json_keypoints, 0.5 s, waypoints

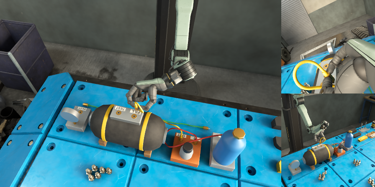R 702 -270 1024, 74 -44 -51, -51 -86 1, 3, tips 23 40 129, 25 70 131, 8 54 75, -14 52 67. Base. Camera 1201 -238 1790, -60 -1 -80, 2 100 -3
{"arm": {"points": [614.1, -217.1, 1086.0, 708.2, -260.4, 1024.4, 696.7, -279.8, 1024.6], "thumb": [22.8, 40.1, 128.8], "index": [24.8, 69.9, 131.2], "middle": [8.3, 53.8, 75.5], "ring": [-13.7, 51.9, 66.7]}, "base": [0.0, 0.0, 0.000]}

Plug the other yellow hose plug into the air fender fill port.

{"arm": {"points": [628.5, -198.5, 1087.1, 721.9, -242.5, 1025.2, 711.7, -259.7, 1025.2], "thumb": [23.8, 48.8, 124.9], "index": [26.2, 60.8, 126.7], "middle": [8.3, 53.7, 75.6], "ring": [-13.7, 52.7, 66.2]}}
